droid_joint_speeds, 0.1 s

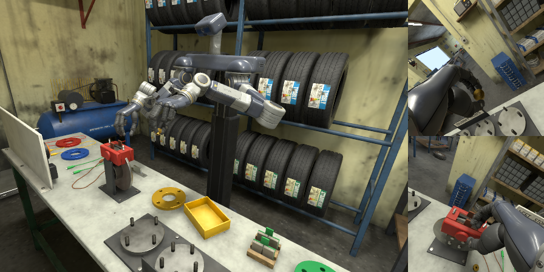R joints 15 52 -57 94 17 -75 51, 584 12 1057, 21 24 -95, 97 8 24, 26, tips 15 27 125, 24 67 125, 7 68 126, -10 41 66, -21 39 60. L joints 61 76 -74 105 33 -65 50, 604 291 1152, 44 7 -90, -89 -12 -45, 19, tips 15 -30 124, 23 -64 125, 6 -63 125, -10 -43 56, -22 -42 51. Torso joints 645. Base. Camera 974 855 1379, -68 -65 -34, -70 71 5

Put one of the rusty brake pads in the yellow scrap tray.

[-0.33, 0.54, 0.51, -1.03, 0.96, 0.08, -0.44, 0.73, 0.000, 0.000, 0.000, 0.000, 0.000, 0.000, 0.000, 0.000, 0.000, 0.000, 0.000, 0.000, 0.000, 0.000, 0.000, 0.00, 0.00, 0.00, 0.00, 0.00, 0.00, 0.00, 0.96, 0.000, 0.000, 0.000, 0.000, 0.000, 0.000, 0.000, 0.000, 0.000, 0.000, 0.000, 0.000, 0.000, 0.000, 0.000, 0.000, 0.000, 0.000, 0.00]
